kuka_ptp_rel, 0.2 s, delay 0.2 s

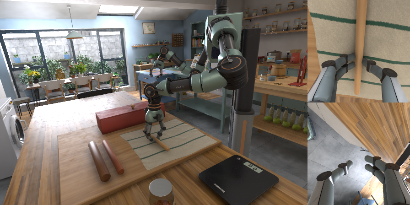R joints 18 4 117 4 -110 2, 542 -251 208, 43 0 -90, 90 0 43, 28, tips 0 -23 145, 12 22 146, -12 22 146. L joints -17 60 103 55 -78 56, 366 486 45, 3 3 -100, -72 -70 -4, 13, tips 0 15 145, 12 -15 146, -12 -15 146. Torso joints 896. Base. Camera 170 1186 463, 25 -92 -31, -97 -24 -6

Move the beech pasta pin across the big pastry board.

R: GRIP(27.7)
L: GRIP(17.4)
L: SET_thumb({thumb_x 0.0, thumb_y 4.4, thumb_z 0.7})
L: SET_index({index_x 0.0, index_y -4.3, index_z 0.6})
L: SET_middle({middle_x 0.0, middle_y -4.3, middle_z 0.6})
